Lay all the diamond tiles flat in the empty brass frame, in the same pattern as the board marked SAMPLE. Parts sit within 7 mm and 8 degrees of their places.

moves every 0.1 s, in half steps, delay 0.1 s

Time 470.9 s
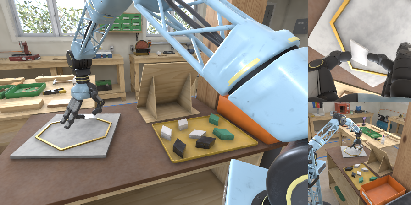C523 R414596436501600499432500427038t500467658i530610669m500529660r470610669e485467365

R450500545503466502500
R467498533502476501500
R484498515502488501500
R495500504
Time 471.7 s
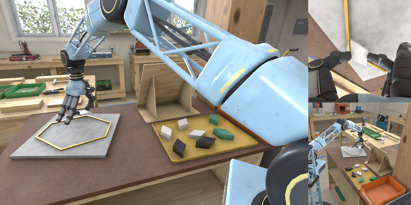C523 R404596446500600500452500412038t500467658i530610669m500529660r470610669e480482372

R504518508
R504522508
R502520504
R500516500
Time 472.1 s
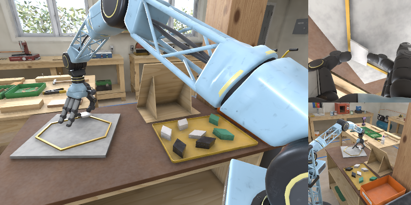C523 R405600447500600500452500412038t500467658i530610669m500529660r470610669e480484373

R500512500
R502512501
R502512501
R502510501
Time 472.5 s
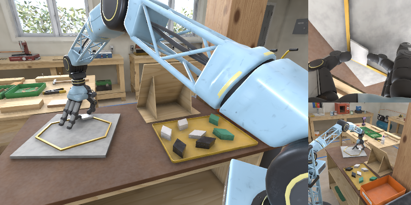C523 R405604447500600500452500412038t500467658i530610669m500529660r470610669e480486374

R502504504
hold
R500500500
hold
hold
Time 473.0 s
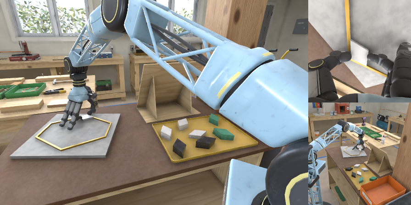C523 R405605448500600500452500412038t500468658i530610669m500529660r470610669e480487374

R500500500i500505496m500498499r500505496
R500502500t500501500i500502499m500499500r500502499
Rt500499500i500501500m500501500r500501500
R501498498
R501492498t500498500m500502500
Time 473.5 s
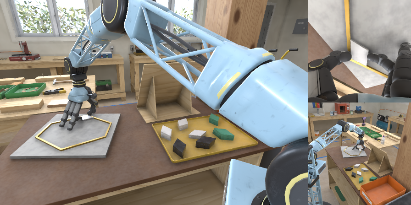C523 R405605448500600500452500412039t500467658i530611668m500530660r470611668e480487374

R500486500t500497500i500506495m500504500r500506495
R500480500i500510492r500510492
R503474500m500502500
R510472490i500508494r500508494
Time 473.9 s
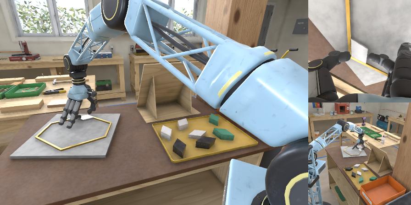C523 R405602447500600500452500412045t500465658i530613666m500533660r470613666e480485374

R522472476500502500500
R541478460500504500500i500505496r500505496
R556484449500504500500i500505496r500505496
R573492439500506500500i500505495r500505495
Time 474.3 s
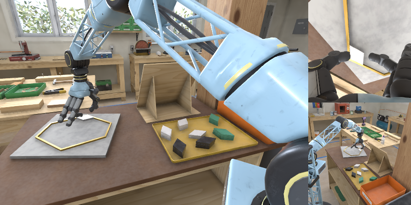C523 R412597441500600501450500413045t500465658i530620662m500533660r470620662e484475370

R585496430498506499500i500504496r500504496
R595498430498506499500i500505496r500504496
R600500437498506499500i500503497r500503497
R603500443498506499500i500504496
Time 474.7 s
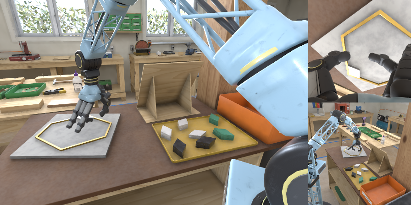C523 R431596427499600501446501416045t500465658i530622659m500533660r470620661e494457363

R603498449498506499500
R608498457498508499500r500503497e547450472
R610500464498508499500r500503497e548456475
R613500470498506499500r500506494e553462481
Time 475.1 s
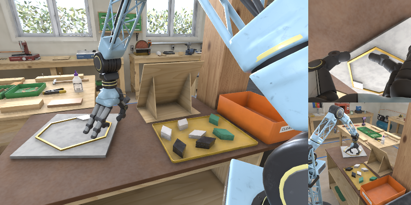C523 R454596416499600501442501419045t500465658i530625657m500533660r470618663e506444356

R615500477498506499500e555468485
R616500483498506499500
R614500489498506499500
R616500497498506499500
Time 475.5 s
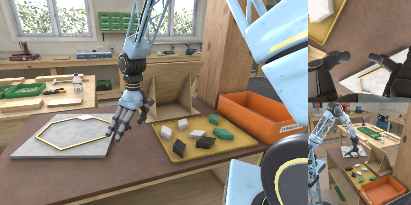C523 R479596411499600501438500421045t500465658i530625657m500533660r470619662e518436352

R615500504498508499500
R606500507
R590500508498504499500
R566500508498504499500
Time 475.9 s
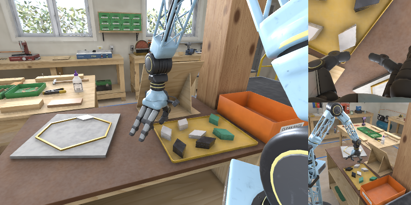C523 R503596411499600500435500424045t500465658i530625657m500533660r470619662e531432351

R545500506501504498500
R524500505501502498500
hold
hold
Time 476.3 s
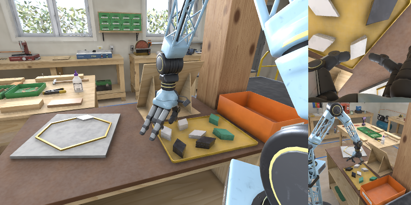C523 R511596412499600500433500426045t500465658i530625657m500533660r470619662e536432351

hold
hold
hold
R502512501
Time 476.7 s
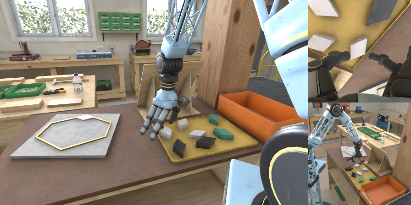C523 R511596412500600500433500426045t500465658i530625657m500533660r470619662e536432351

R502522504
R504528505
R503526502m500498500
R502518501t500503500m500495500
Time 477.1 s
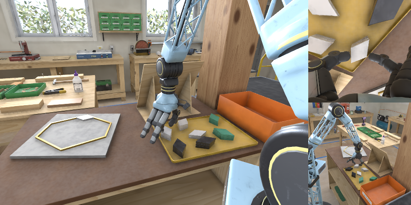C523 R512601413500600500433500426045t500465658i530625657m500533660r470619662e535434355

R500510500m500495500
R500504500t500503500m500495500
Rt500505500
Rt500502499i500498502m500498499r500505496
Ri500494505m500497498r500502498
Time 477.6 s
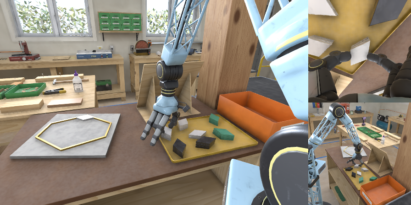C523 R512603413500600500433500426038t500467658i530625657m500529660r470619662e535435357

Ri500493506r500499500
Ri500492506m500497499r500498502
Ri500493505
R500498500i500493505r500502499
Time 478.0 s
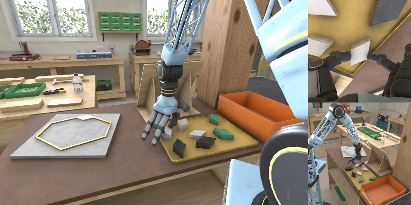C523 R512603413500600500433500426038t500467658i530618662m500529660r470615665e535435357

R500494500
R500490500
R498486499500502500500t500503499r500499500
R486484499500508500500
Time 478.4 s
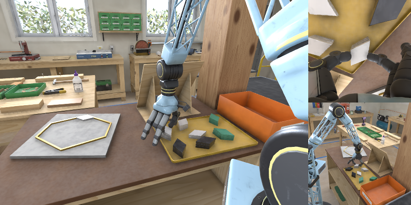C523 R512602413500600500433500426038t500467658i530611667m500529660r470617664e535435356

R468486499500516500500i500499501r500497502
R446488500500528500500m500496499r500495503
R426492501500538500500
R406496504498548499500
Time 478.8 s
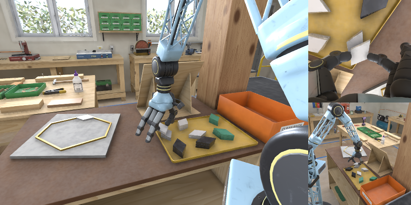C523 R507599413500600500427500432038t500467658i530611667m500529660r470614665e531434353

R394498507498556499500
R387500512500560500500e411522490
R389500516502560501500e412526488
R390500519500558500500
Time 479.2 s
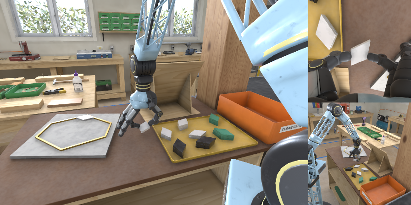C523 R483598415500600500404500471038t500467658i530610668m500529660r470610668e514437352

R391500525500558500500
R390500529502560501500
R392500533502560501500
R394500537500558503500
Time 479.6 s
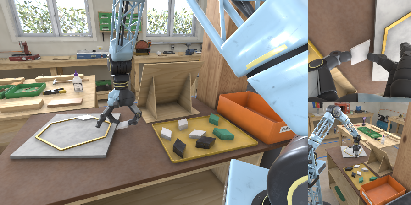C523 R459598421501600500401501516038t500467658i530610668m500529660r470610668e495445350

R396500541500558503500
R398500545500560500500
R400502546500558500500
R411506544502552501500
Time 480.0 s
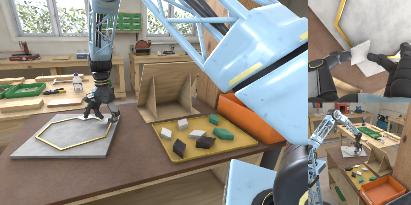C523 R436598430501600499419501558038t500467658i530610668m500529660r470610668e479458351

R425506542502546501500
R445504535502534501500
R462504525502522501500
R483500513502512504500
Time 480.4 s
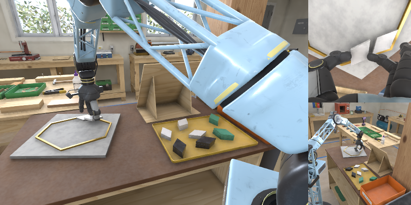C523 R419600439501600499443501582038t500467658i530610668m500529660r470610668e469472353

hold
R500498500
hold
hold
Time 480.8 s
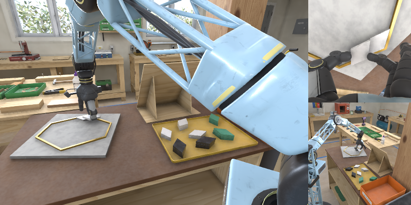C523 R417600441500600500448500585038t500467658i530610668m500529660r470610668e468473354

hold
R501504498503500500500
R501512498504498501500e490502490
R500514497e490506493
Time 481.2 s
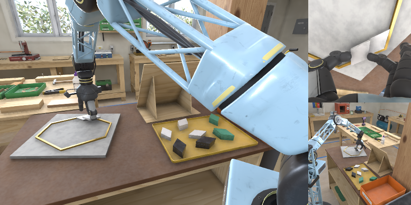C523 R417600441500600501448499585038t500467658i530610668m500529660r470610668e468473353

R500512500e496506499
R500510500e498506503
R500510500e498506503
R502508501e498506503
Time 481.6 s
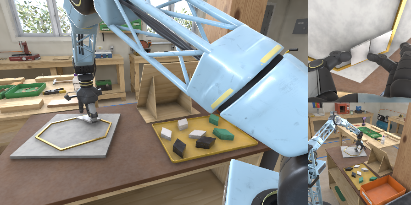C523 R417603441499600502447498585038t500467658i530610668m500529660r470610668e466474353

R502504504e499504504
Re500502503
hold
hold
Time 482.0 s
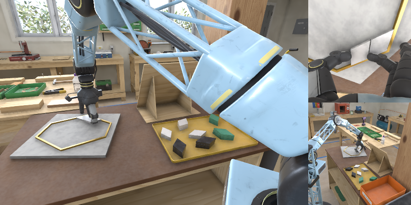C523 R417604441499600502447498585038t500467658i530610668m500529660r470610668e466475353

hold
R500500500t500501500m500497499
Rm500499500
Rt500499500m500501500
hold
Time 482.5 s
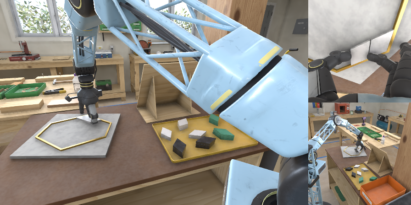C523 R417604441499600502447498585038t500467658i530610668m500529661r470610668e466475353

R500494500t500498500i500501499m500502500r500501499
R500488500t500497500i500507495m500504500r500507495
R500480500i500511492r500510493
R502476497i500511492r500511492
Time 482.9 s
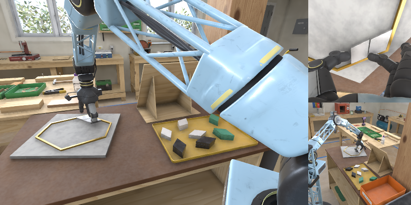C523 R417603441499600502447498585043t500465658i530614665m500532661r470614665e466475353

R513474489500496500500i500507494
R527474480500492500500i500504496r500505496
R548478468500486497500i500502498
R566484456500480497500i500503497
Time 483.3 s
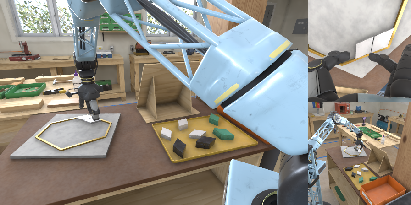C523 R421597438499600502444498583046t500464658i530620661m500533661r470623658e469469351

R584492445500474500500i500503497r500501499
R599496441498470499500i500505496
R608498442498468499500
R610500446500470497500i500505496
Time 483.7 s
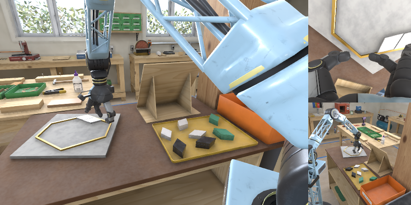C523 R441596426499600502428498569046t500464658i530621661m500533661r470624657e479454346

R614500452500470497500i500504496
R615498457498468499500i500502498
R619498465497468498500
R620500471498470496500
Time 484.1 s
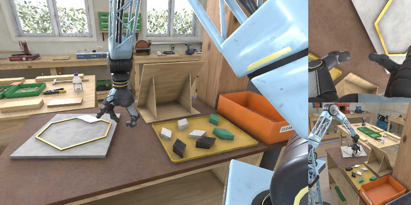C523 R465596415499600502413498549046t500464658i530625657m500533661r470625657e495441343

R620500478500470497500
R621500486498470499500
R624500496498470499500e568480512
R624500503498470499500
